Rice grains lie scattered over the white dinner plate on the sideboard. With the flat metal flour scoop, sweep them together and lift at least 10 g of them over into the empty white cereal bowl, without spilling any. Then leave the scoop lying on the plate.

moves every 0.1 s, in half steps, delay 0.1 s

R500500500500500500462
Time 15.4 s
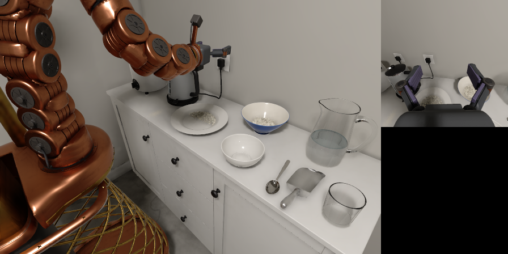C534 R516549439556507582582504443096e447497393

R502502496499500498500
R504502492498498497500
R508500487495494494500
R511498482493490490500
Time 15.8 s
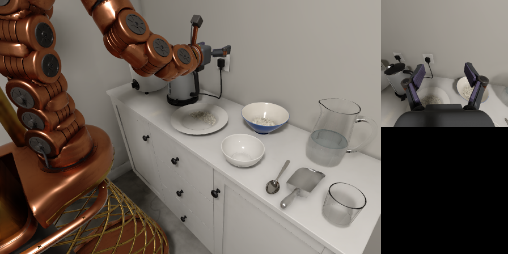C534 R517549437555507583583501445077e448497392

R515500474491486487500
R521500465487484482500e539506462
R522502456485482479500e543506446
R526498451485478476500e546504434
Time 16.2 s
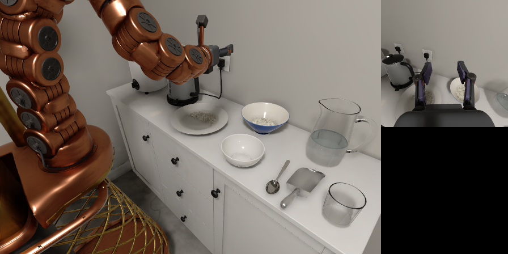C534 R521549430546509588588485456058e456498385

R526504451482478476500e546508431
R527506448481478474500e544508428
R525514452481478474500e543514434
R525520452484478475500
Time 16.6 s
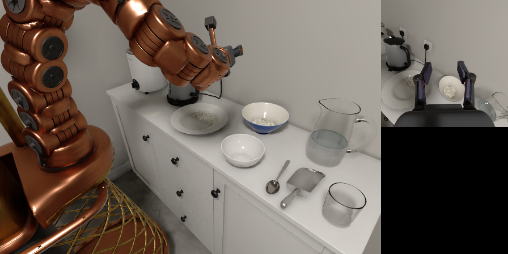C534 R527551420532515594590464475058e466500371

R521526457484478475500
R522532459481480474500
R522536462481480474500
R518542464482478476500
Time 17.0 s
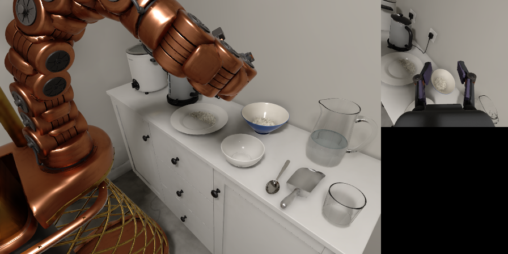C534 R531558411519523595584446496058e475506362

R518544464482478476500
R518544464482478476500
R520544466481478474500
R518544464481480474500
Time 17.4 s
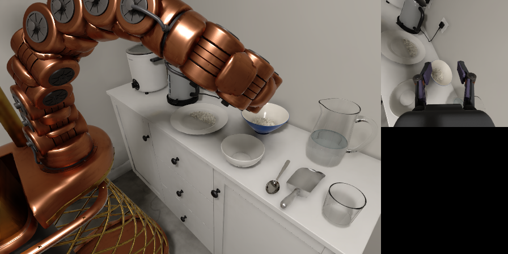C534 R535567403507534594571432519058e482514353

R518544464482480476500
R520542463482478476500
R521546465481478474500
R520546463481480474500e515542467
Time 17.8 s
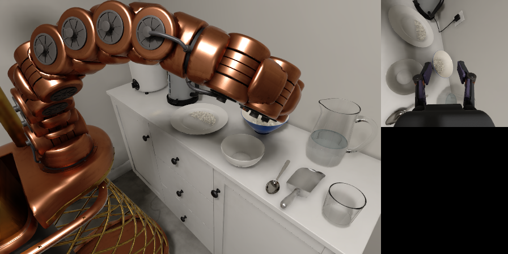C534 R540577395499546589553425540058e488522346

R518544464482480476500
R518544464484478475500
R521546465483478473500
R520544463481480474500
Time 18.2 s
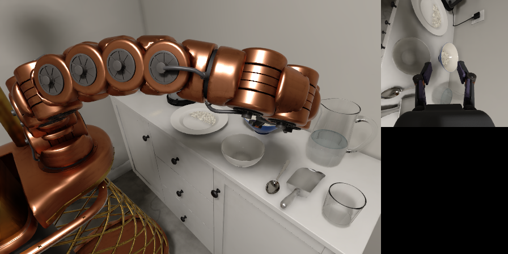C534 R544586388495558581530423557058e492532338

R518544464482480476500
R520544463482478476500
R523546463481478474500
R523544463481480474500
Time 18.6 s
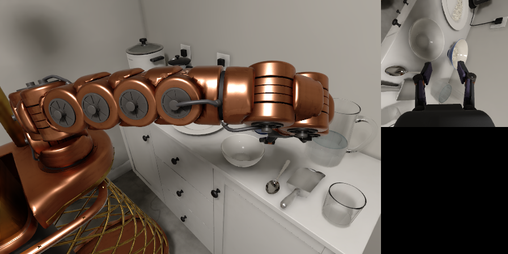C534 R549596379494570571506429570058e495542333

R521542465481480474500e512520499
R522540462481478474500e513496511
R522540462482476476500e513500511
R523538461481478474500e510500507
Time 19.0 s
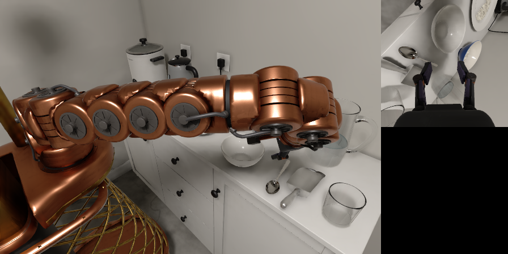C534 R553604371496580560481440578058e498545334

R524538458481478474500e506504505
R524536458479478475500
R525536457479478475500
R524536458479478475500
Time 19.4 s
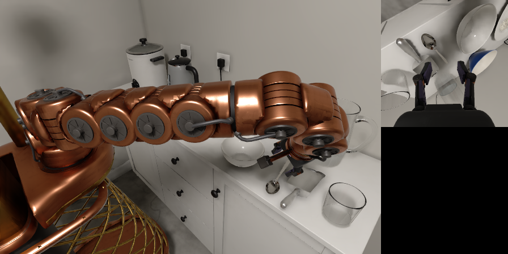C534 R559612362503587549458457580058e499550333

R523532461481478474500
R521530465483480477500
R518526470486484481500
R517522475488488484500
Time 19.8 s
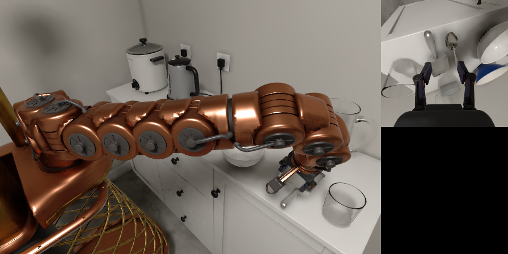C534 R564619354511592539440475576058e498555332

R510514480491492487500
R507510490494494492500
R502504493496496495500
hold
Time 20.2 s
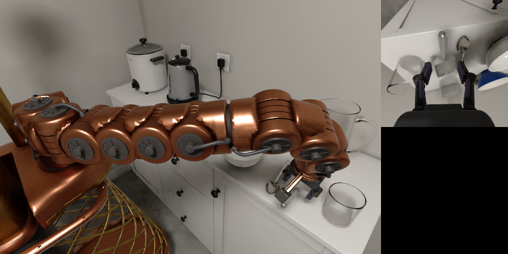C534 R565621351515592535435482574058e498557332

hold
hold
R500500500500500500477
R501506502
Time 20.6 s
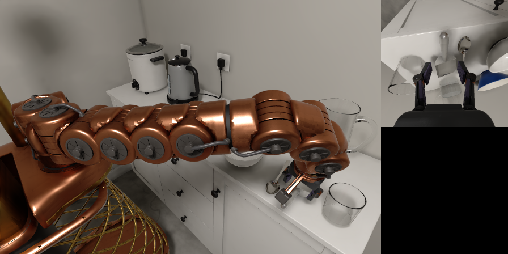C534 R565621351515592535435482574057e497557332

R501514504
R502526509
R504536512
R505540514
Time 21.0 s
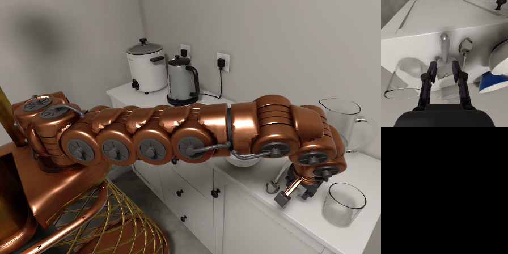C534 R566626352515592535435482574035e498559333

R504540512
R503534510
R505526511
R503516508
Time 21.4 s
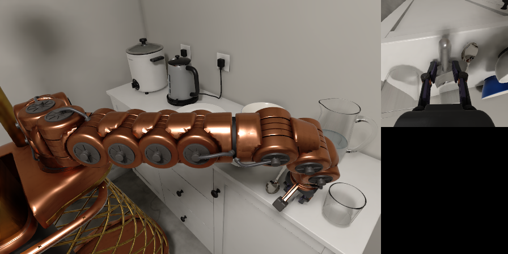C534 R567634355515592535435482574035e500564335

R501508504
R501502502
hold
hold
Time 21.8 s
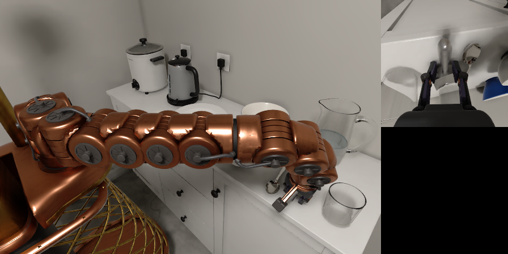C534 R567635355515592535435482574035e500564335

hold
R500500500500500500465
hold
hold
hold
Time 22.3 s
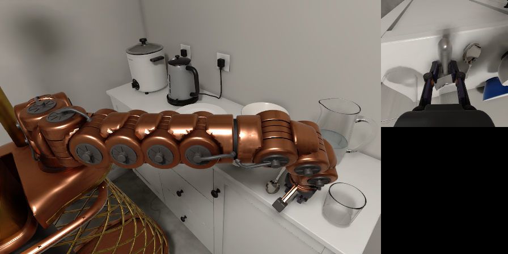C534 R567635355515592535435482574019e500564335

hold
hold
hold
hold
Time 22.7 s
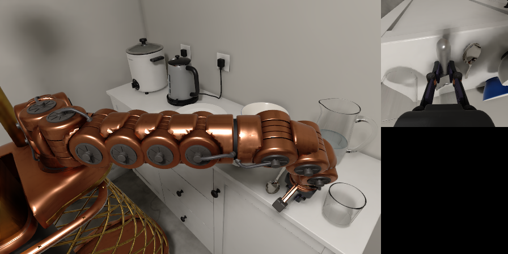C534 R567635355515592535435482574017e500564335

hold
hold
R496492498
R495482496
R489468495499502498500
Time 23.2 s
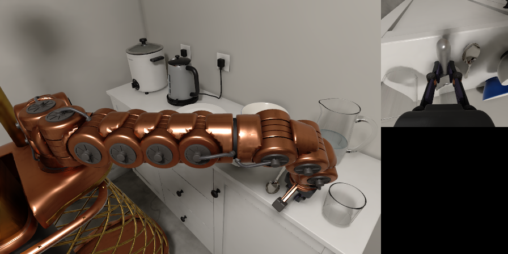C534 R567633355515593535435483574017e499563335

R484458499497502500500
R473444507494502499500
R467440516493502498500e459438518
R467448522493504498500e459448522
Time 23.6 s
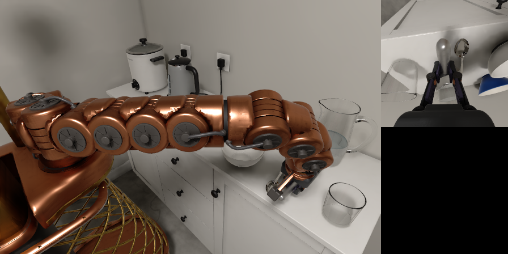C534 R561623356517594531436487576017e493551337

R475458523493504498500e466460525
R478464524492502496500e468464528
R476468525493502498500e469460535
R478478524494502499500e482454543
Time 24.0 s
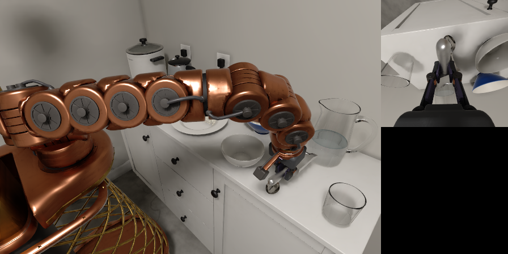C534 R556615361520595525438493578017e485542344

R483486517496502501500e491450551
R488488511496502498500e494450556
R489484513496502498500e495454558
R489484513494502499500e494462556
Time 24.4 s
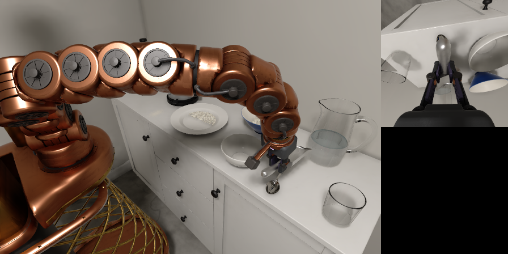C534 R553612364522595522439495579017e483532355

R491486514494502499500e496468555
R491484514493502498500e495470558
R488486514e495472554
R488486514494500499500
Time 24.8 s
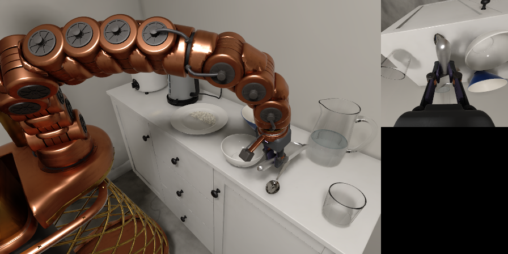C534 R551609367524595519441499580017e482526366

R486486518494502499500
R480478527493502498500
R472472536490504497500
R468468538488506497500
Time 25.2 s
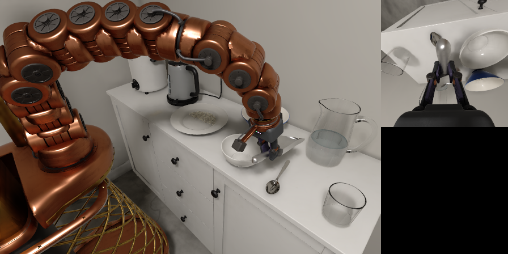C534 R547605372527595514442504582017e478521381

R463466544485506496500
R456464552483506497500
R451460561482506496500
R447462566482506496500
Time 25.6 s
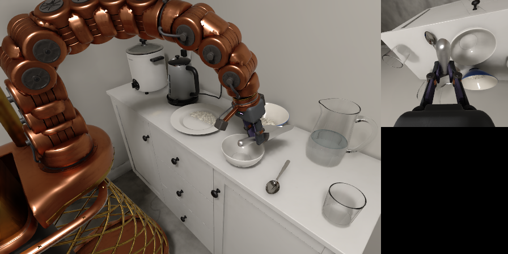C534 R538597382532595502447515583017e468515405

R445462567480508497500
R444464569480508497500
R442464570482508496500
R440464571481508494500
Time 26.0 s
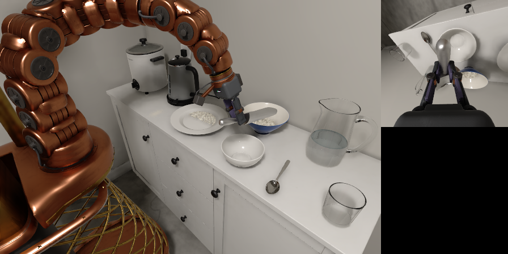C534 R526589396536593489453528584017e452512427

R437462573478510494500
R435460577478510494500
R435462577479508495500
R435468577479508495500
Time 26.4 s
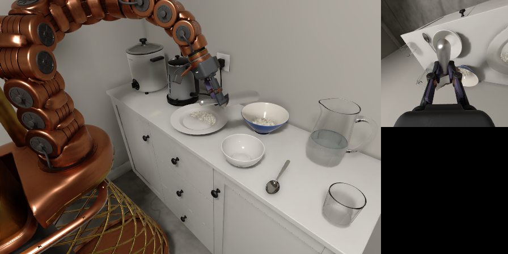C534 R513580411540587473461543581017e431510442

R435476577479510495500
R434484578480510493500
R434494578480510493500
R434504578480508493500
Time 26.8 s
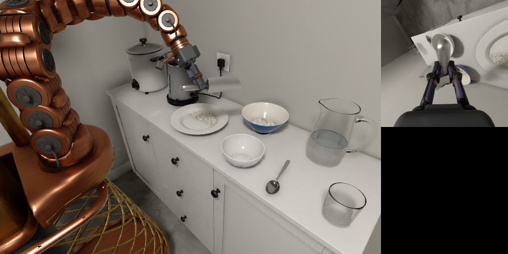C534 R499576428542580457470557576017e414511453

R437512576481508494500
R442512570484508495500
R453512557486508498500e477504529
R466512542489506498500e492498523
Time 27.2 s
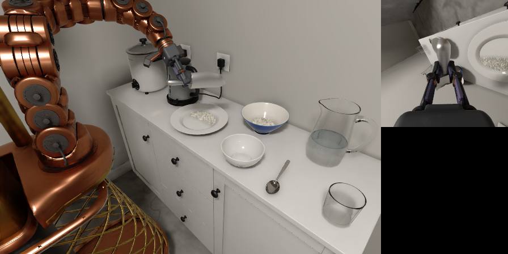C534 R486579442543571445477568570017e405514461

R477508529e498498514
R485504516497502500500e496500508
R495502506
hold
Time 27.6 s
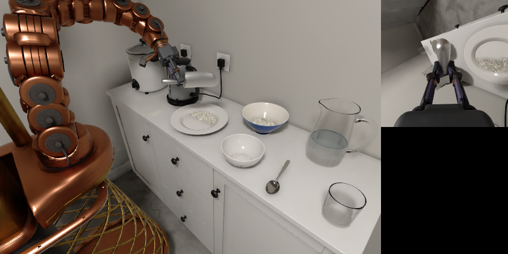C534 R483580446543569442478570568017e404514463

hold
hold
R500504500
R500512500e498514501
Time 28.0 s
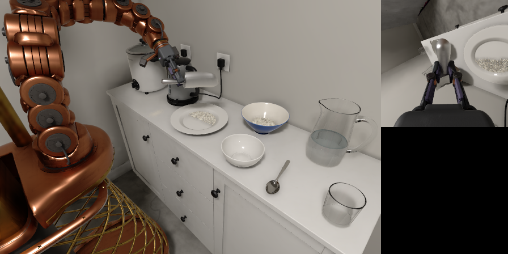C534 R483580446543569442478570568017e405514463

R500524500e497528500
R500536500e499538498
R500548500e498546501
R500552500499500498500e500550503
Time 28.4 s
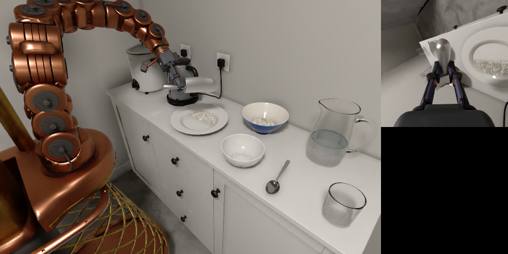C534 R483588446543569442478570568017e405522463

R500550500e500548503
R500544500e500544500
R500544500e500544500
R500540500e499542498
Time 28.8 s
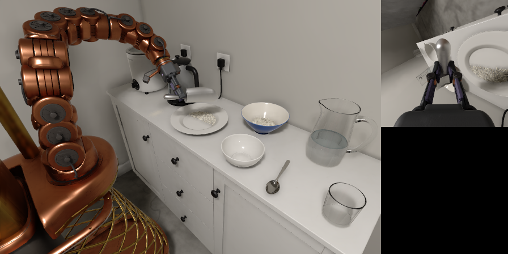C534 R483599446543569442478571568017e405532463

R500542500e499542498
R500544500e500544500
R500542500e500544500
R500540500e500542500
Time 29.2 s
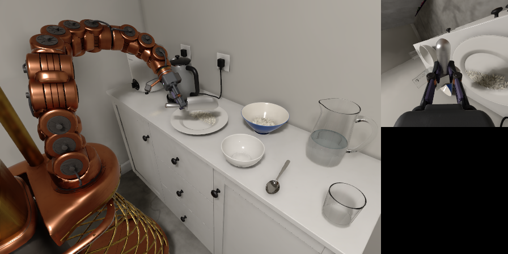C534 R483608446543569442478571568017e404541463

R500538500e499540498
R500538500e499540498
R500534500e499538498
R500524500e499530498
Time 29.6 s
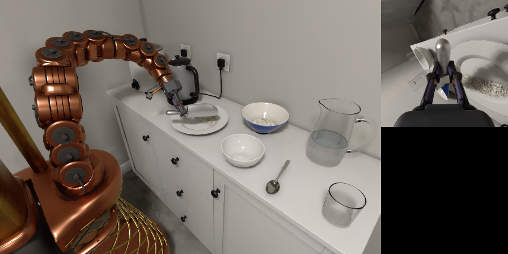C534 R483616446543569442478570568017e404550463

R502512499
R502504499
hold
hold
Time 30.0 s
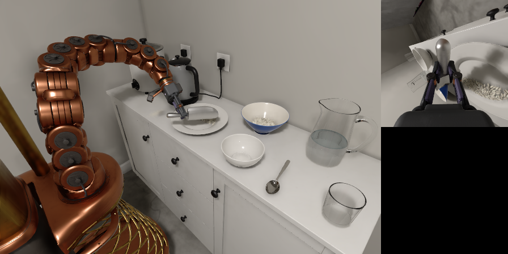C534 R483617446543569442478571568017e404551463

hold
R497510502493498498500
R494520505484498495500
R492530506475498493500
R490536507470498492500
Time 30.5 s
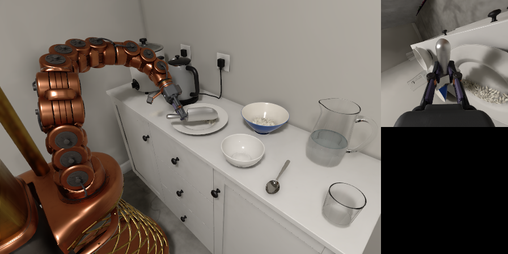C534 R482620447545563437480576561017e403558466

R493538508477498492500
R503534508489494491500
R516526508499488488500
R525520514502480486500
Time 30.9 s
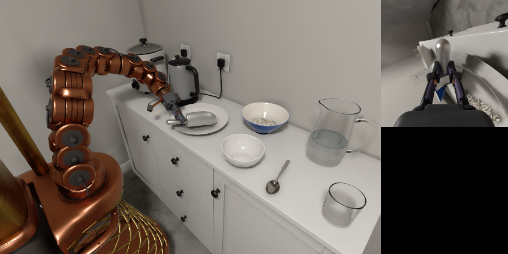C534 R482628448551550430483585549017e403566471

R530510520505476489500
R528504529502474493500
R521500532502472496500
R512498533502472499500
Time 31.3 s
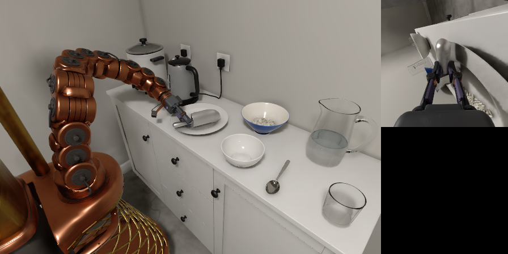C534 R488631453565547441481586548017e399569471

R502496533500474500500
R493498535500474500500
R482498526500476500500
R475498521503476500500
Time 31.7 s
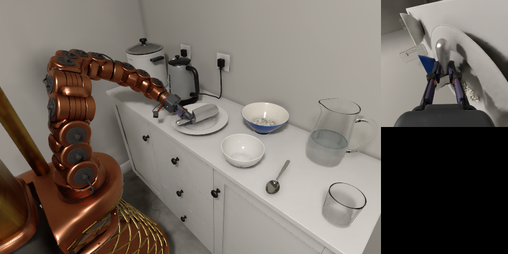C534 R488631460576547455472586543017e391569470

R468498514502476499500
R465498506500478500500e472456488
R463496510497488502500
R462498513495502506500
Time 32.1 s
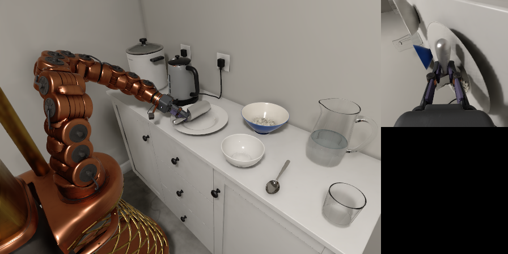C534 R482630462582547468466586539017e383564467

R471488524493518510500
R481486531492530513500
R483488535494536512500
R485490533497536510500
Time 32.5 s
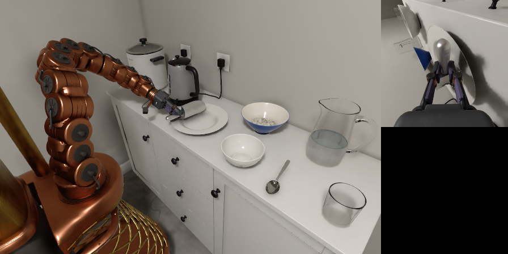C534 R475628467572551454465585539017e392557473

R489494533503536510500
R491494529508536511500
R496498518517528513500
R496500508524520509500
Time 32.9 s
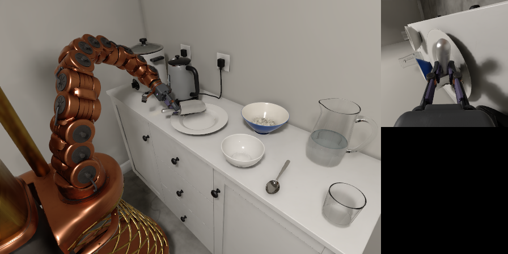C534 R472626474554558439470581550017e407553478

R497504502533512508500
R497506500538508507500
R496506495538504507500
R498504497539504509500
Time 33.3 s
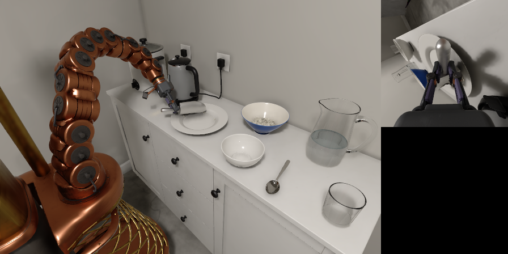C534 R472628474545575451470564571017e409544470

R499502496537504510500
R502502496537504510500
R502500496537502510500
R501500492537502510500
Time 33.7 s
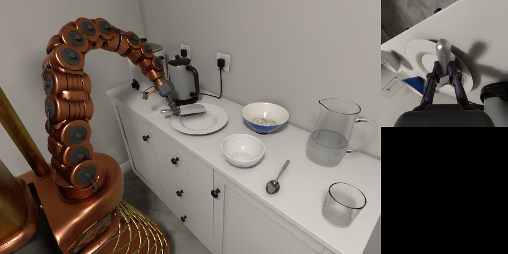C534 R472628473538588473469540586017e414534458

R504494492539502509500
R507494490538500507500
R507494490538500507500
R507492490539500506500
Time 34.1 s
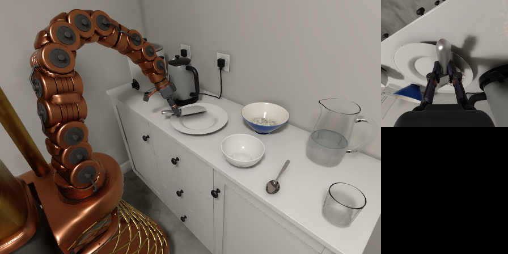C534 R473628471532595499467512594017e421526441

R511494487540498503500
R515494479537496500500
R521492475536494496500
R524494472535492494500
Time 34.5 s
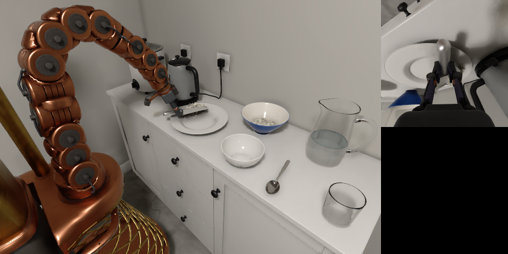C534 R476627468530592526465485593017e429524420

R519494476528494494500
R515496484521496495500
R508498491510498497500
hold
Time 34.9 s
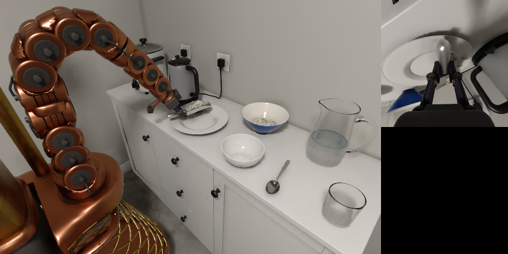C534 R480626464533583545461469587017e436527405

hold
hold
hold
hold
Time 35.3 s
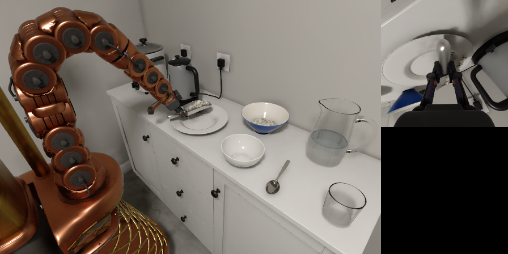C534 R480626464533583545460469586017e436527405

R500500500
hold
R502498496
R506494491
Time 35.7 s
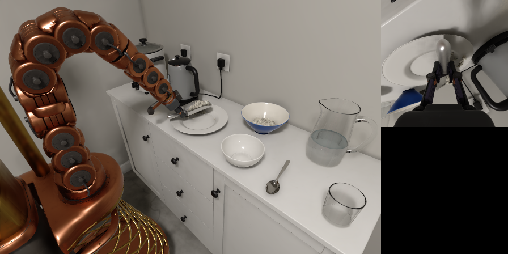C534 R480626464533583545460469586017e436527405

R509488481
R512482472
R518474460
R524468448499498498500
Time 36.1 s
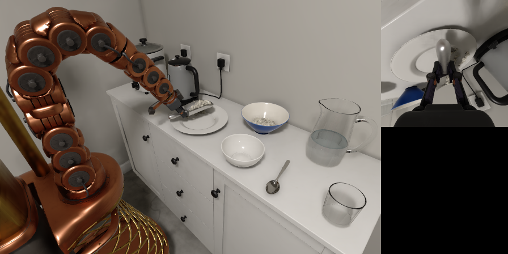C534 R483622458533583545460469586017e436525398

R531466438
R535466430
R538472423
R541478420499498498500
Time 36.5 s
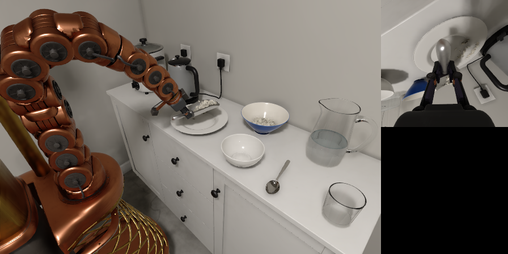C534 R489615443533583545459469586017e436525381

R541486418497498500500
R543492416
R540500416
R542500415498500497500
